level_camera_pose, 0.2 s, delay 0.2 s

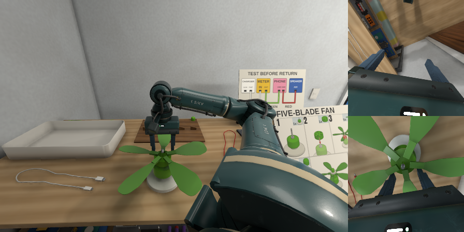R -40 312 405, -1 100 1, -100 -1 -4, 58. L -484 141 10, 0 100 0, -57 0 -82, 110. Base. Head -55 24. Camera 428, 0 41 91, 100 0 0
R490578351499600501400499496058 L379535252500600500443500418110 B500500500 E500500

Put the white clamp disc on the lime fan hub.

R490577351499600501400499496060 E501500
